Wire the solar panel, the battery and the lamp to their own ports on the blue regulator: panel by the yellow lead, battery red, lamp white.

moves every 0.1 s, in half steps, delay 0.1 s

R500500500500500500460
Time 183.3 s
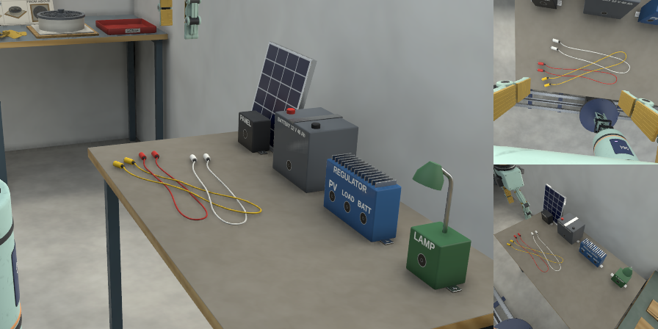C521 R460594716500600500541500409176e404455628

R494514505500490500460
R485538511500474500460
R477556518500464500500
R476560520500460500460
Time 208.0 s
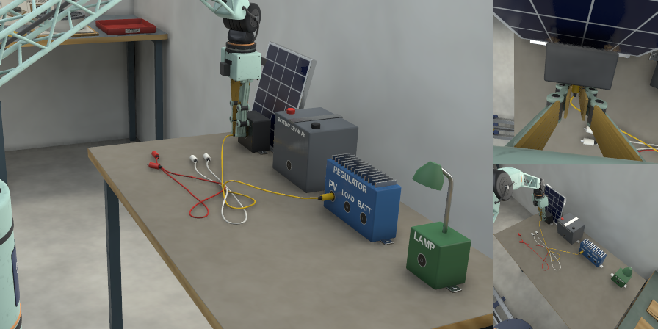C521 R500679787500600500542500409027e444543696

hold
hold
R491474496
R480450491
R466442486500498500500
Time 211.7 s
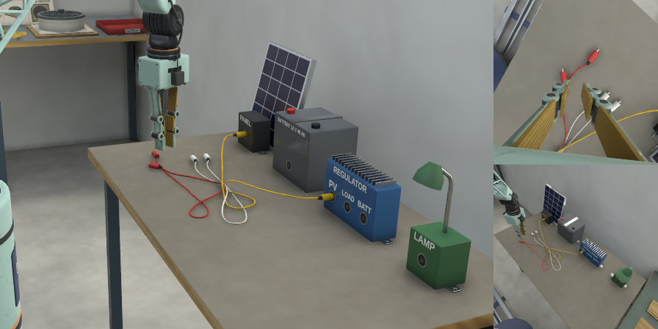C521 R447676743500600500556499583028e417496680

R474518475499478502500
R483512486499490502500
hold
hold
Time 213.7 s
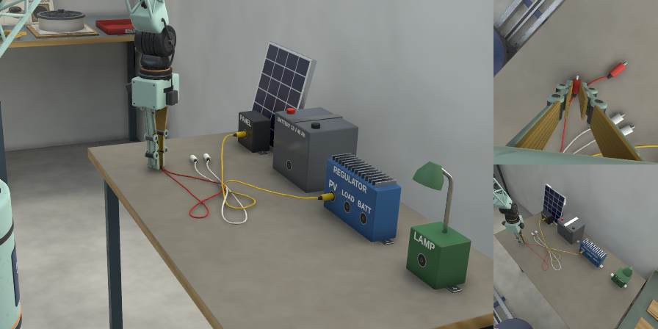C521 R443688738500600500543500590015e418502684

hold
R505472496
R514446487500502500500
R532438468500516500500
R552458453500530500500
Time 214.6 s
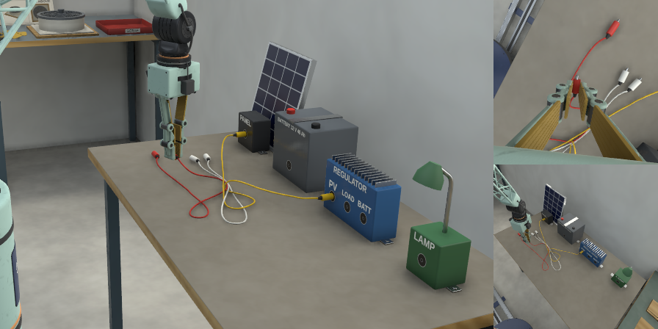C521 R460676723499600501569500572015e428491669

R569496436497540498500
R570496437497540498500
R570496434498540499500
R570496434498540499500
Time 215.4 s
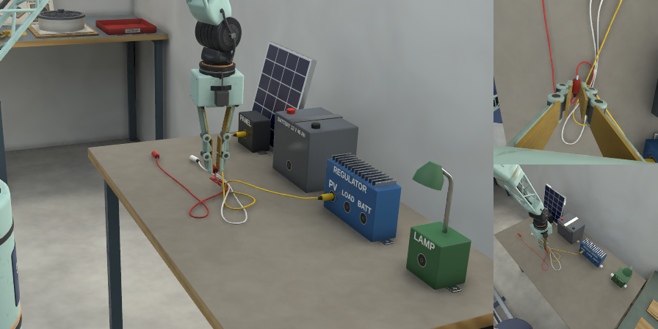C521 R489674696499600501598501522015e447489651

R570498434498540499500
R569496436498540499500
R570496434498540499500
R569496436497540498500
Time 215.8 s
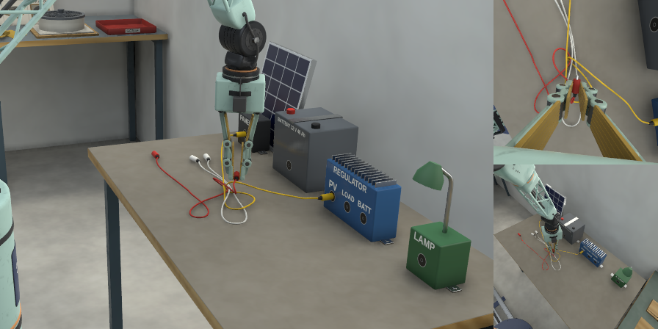C521 R503674682499600501600501492015e456489642

R570498434497540498500
R569498436498540496500
R569496436499540497500
R570496437498540499500
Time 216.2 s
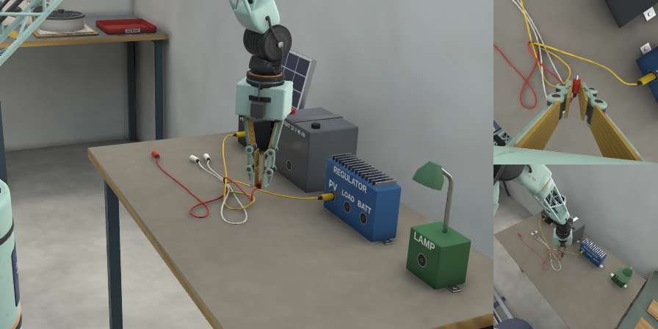C521 R518673668499600501593501463015e464490632

R572496435498538499500
R570498434497540498500
R570496434498540496500
R569496436497540498500
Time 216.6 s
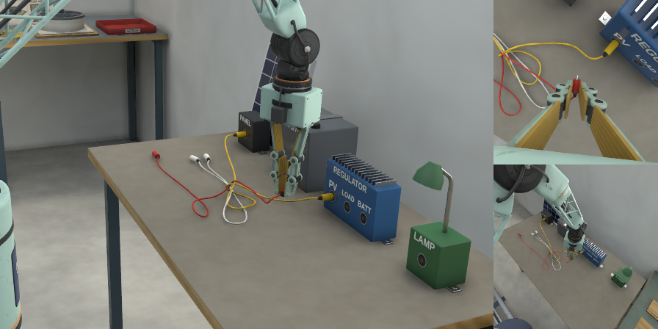C521 R533672655499600501579501438015e472492622

R569500436498538499500
R569504436498540499500
R569514436498540496500
R569520439498538496500
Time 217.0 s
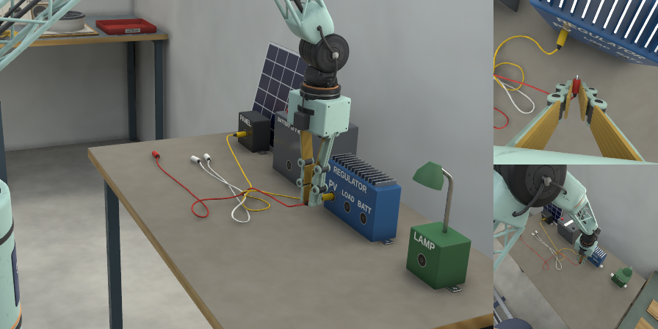C521 R547673642499600501558502418015e480496613

R569528450498532496500
R568530462499524497500
R559522485498514496500
R548510504
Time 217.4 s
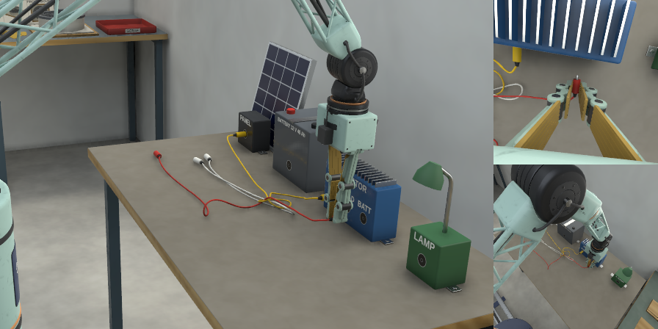C521 R561679633499600501541501409015e489505609

R526502511
R511500505499498497500
hold
hold
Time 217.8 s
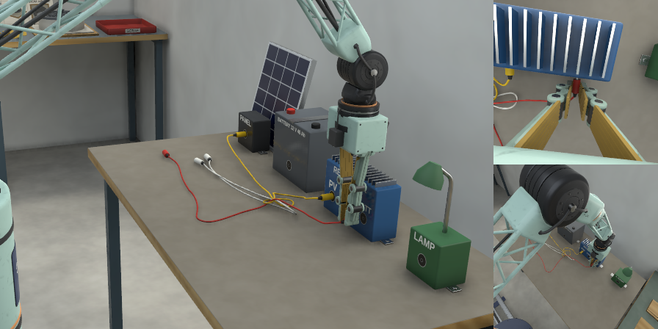C521 R564679635500600500542500409015e490506609

hold
hold
hold
R505500503
R510500507
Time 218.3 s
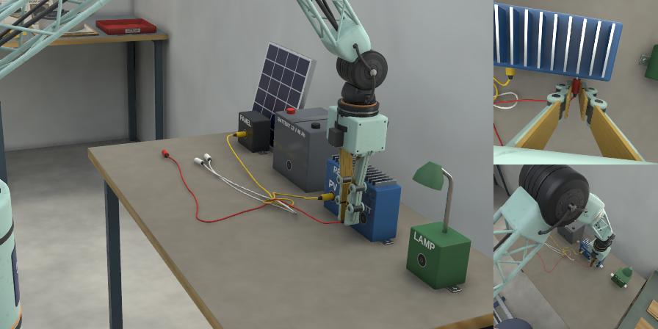C521 R564679635500600500542500409015e490507609

R513500506
R513500506
R513502506
R513502506
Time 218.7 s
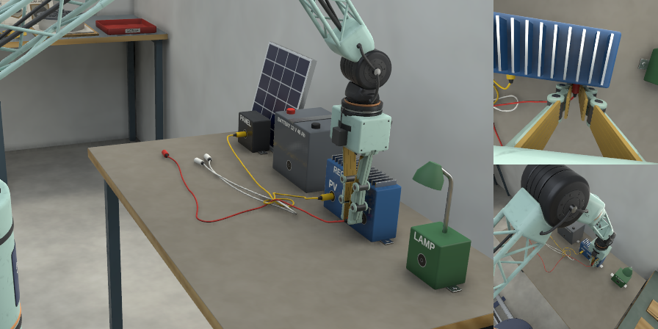C521 R567679636499600500542500409015e491508610

R514500507
R516500509
R518500510
R520500509
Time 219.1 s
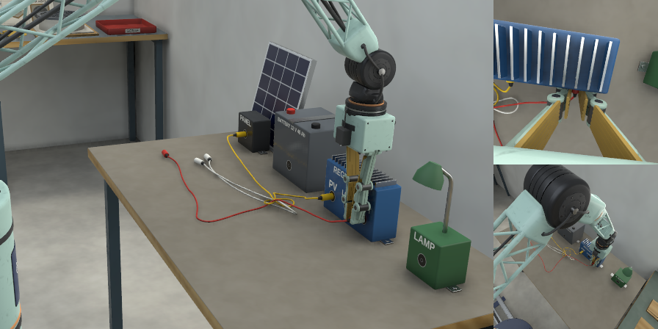C521 R568679637499600500542500409015e492510611

hold
hold
hold
R505500503
R498500499
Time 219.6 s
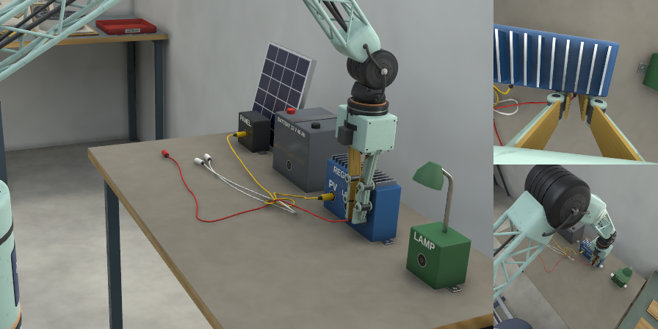C521 R569679637498600500542500409015e492510611

hold
R497498501
R497498501
hold
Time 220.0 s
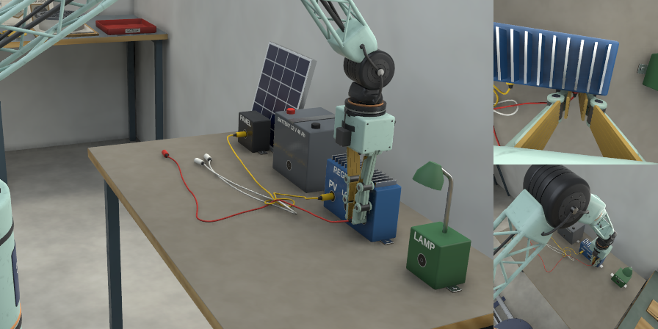C521 R569679637500600500542500409015e492509611

hold
R500500500
hold
hold
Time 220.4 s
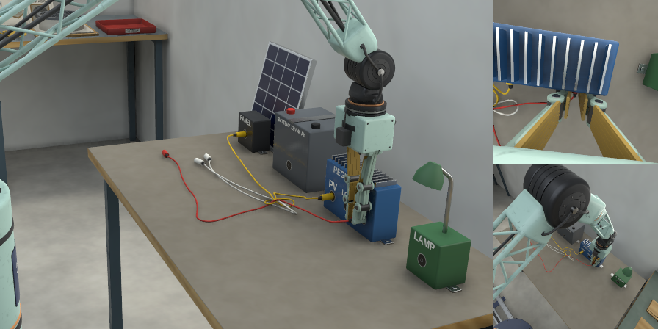C521 R569679637500600500542500409015e492509610

hold
R500500500500500500513
hold
hold
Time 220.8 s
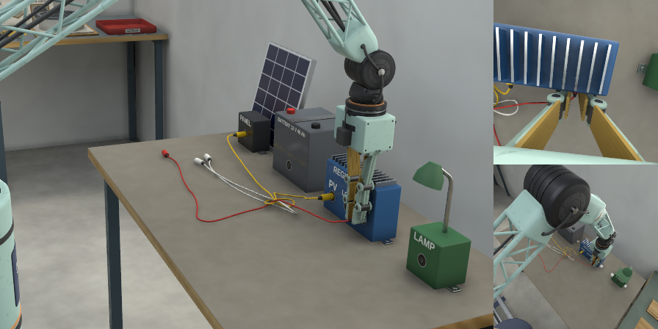C521 R569679637500600500542500409021e492509610

hold
hold
hold
R491472496
R478448490
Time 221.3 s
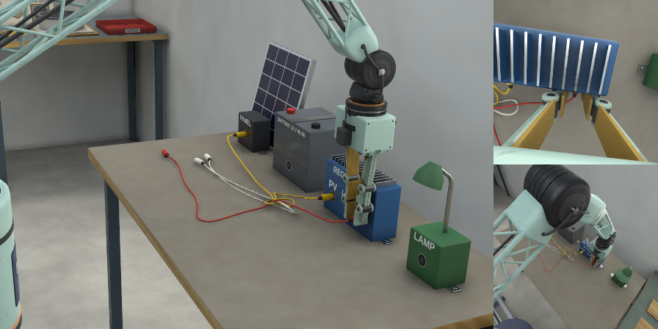C521 R568678637500600500542500409028e491508610

R460442484500498500500
R447462485500494500500
R431480508499486502500
R421486537499480502500
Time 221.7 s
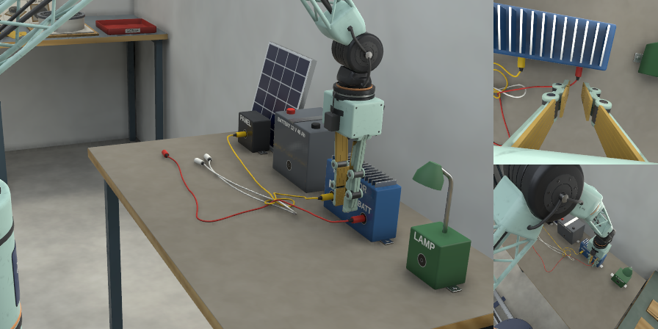C521 R558669635501600501546500411028e482497608

R419496568499476502500
R421500582498472503500
R423500590498472503500
R425504591501472503500
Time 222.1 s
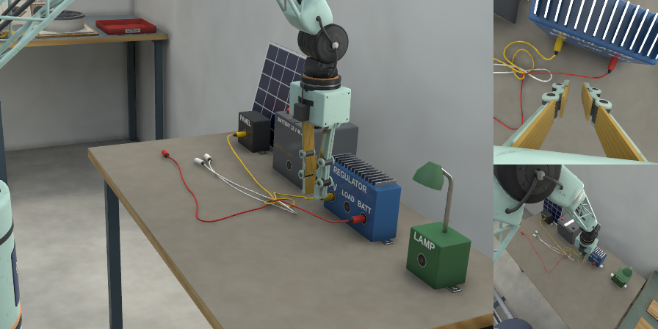C521 R541668651501600499562499421028e473492619

R423504590501472503500
R426502590501470503500
R425502591501472503500
R423502590502472504500
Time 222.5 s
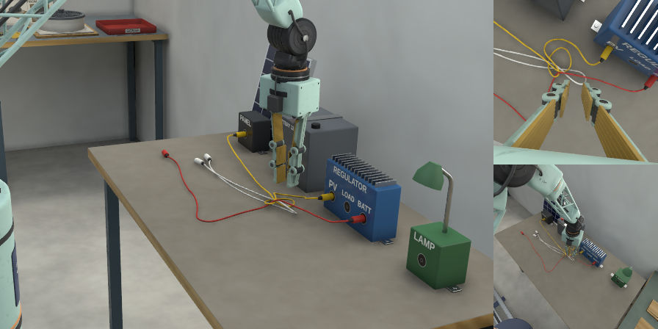C521 R526669669501600499577498436028e464490632

R425502591503472502500
R426502592503472502500
R425502591503472502500
R425504591502472504500
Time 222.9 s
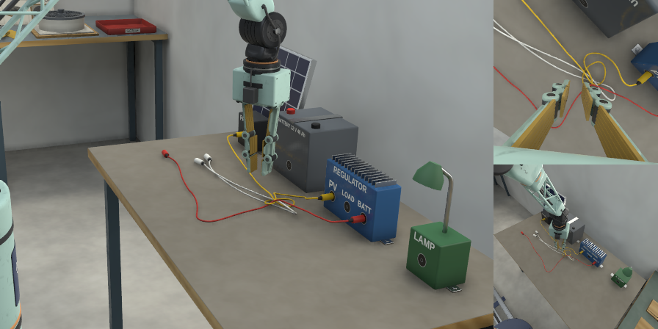C521 R510669688501600499588499453028e455490644

R424502589501472503500
R425502591502472501500
R425502591503472502500
R425502591503472502500
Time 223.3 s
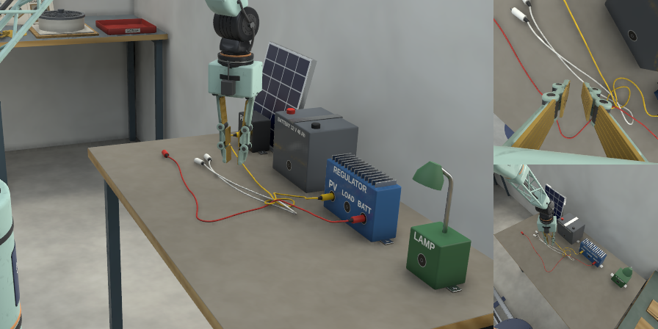C521 R494669707501600499596499472028e445491655

R426502590503472502500
R425502591503472502500
R426504590502472504500
R425504591501472503500
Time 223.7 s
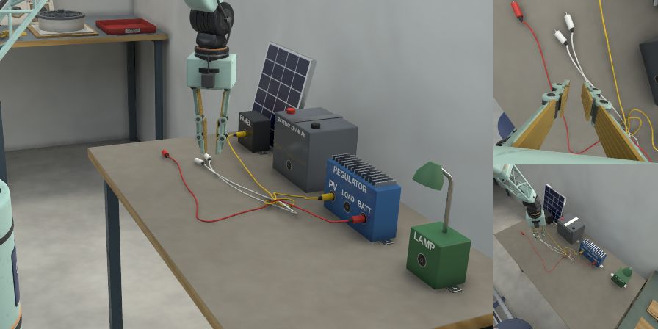C521 R478670726501600499600499492028e435493666

R426504590502472501500
R426504590503472502500
R426510590503472502500
R427522588503472502500
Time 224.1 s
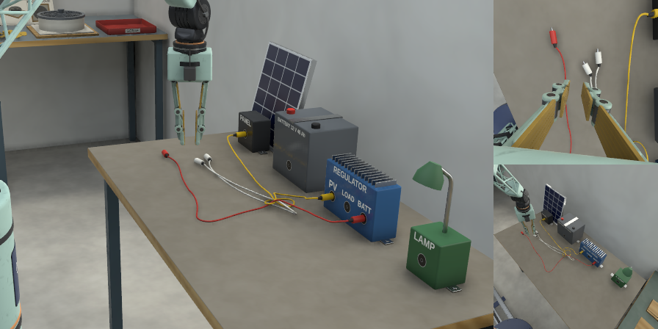C521 R463671744500600499599500512028e425498677

R430530583503472502500
R439532574503476502500
R452532559503482502500
R465528544504488501500
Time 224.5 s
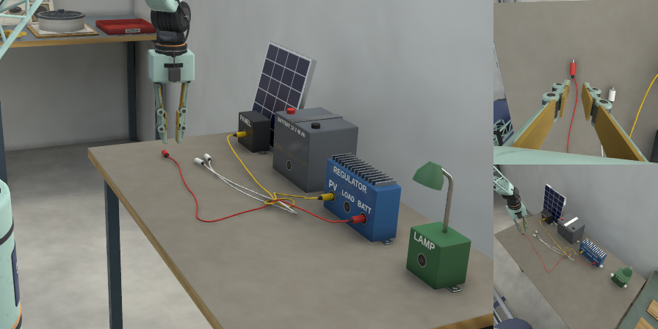C521 R449677760500600498596500529028e417506688

R481516524
hold
R501500498
hold
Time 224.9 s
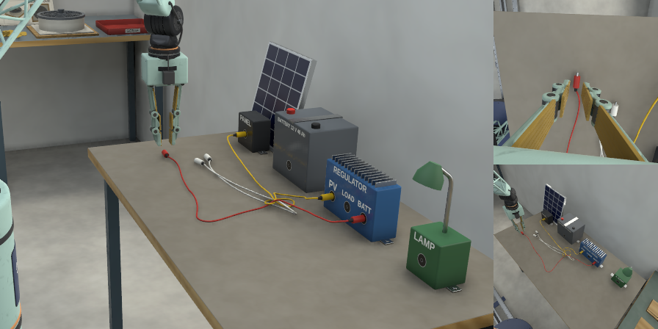C521 R447679763500600500595500532028e416508690

hold
hold
R502520501500498500500
R501540503
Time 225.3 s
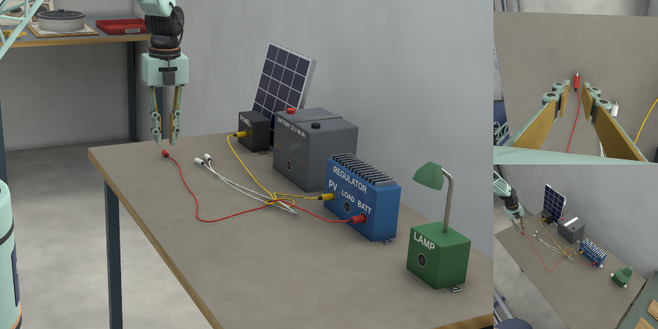C521 R447680763500600500595500532028e416508690

R501548503500498500500
R500536500
R500518500
hold
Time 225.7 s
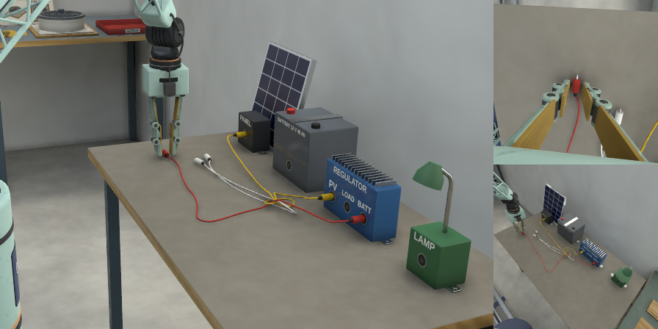C521 R447688763500600500594500533028e418513693

hold
R500500500500500500472
hold
hold
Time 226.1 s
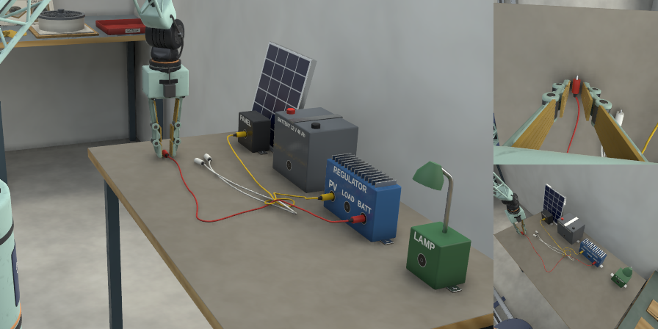C521 R447688763500600500594500533018e418514693

hold
hold
hold
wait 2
R505472496
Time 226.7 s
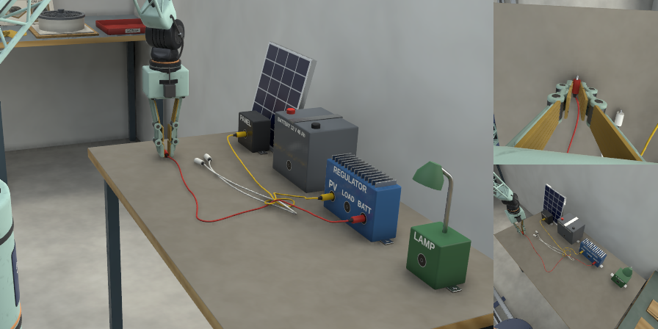C521 R447688763500600500594500533014e418514693

R514448490500502500500
R531440480500516500500
R547456471499530502500
R559472463499536502500
